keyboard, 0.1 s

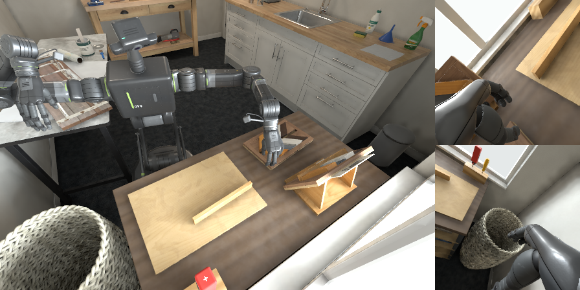R -577 479 571, 0 100 0, 26 0 -97, 96, tips 15 -12 123, 21 106 124, 4 106 125, -13 107 122, -28 104 102. L 237 707 582, 0 100 -1, -22 1 98, 46, tips 15 -17 124, 24 -78 126, 6 -77 125, -10 -40 65, -21 -39 59. Base. Camera 794, 2 73 68, 100 -3 0

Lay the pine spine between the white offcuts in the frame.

R> s1 L> a16 s16 q2
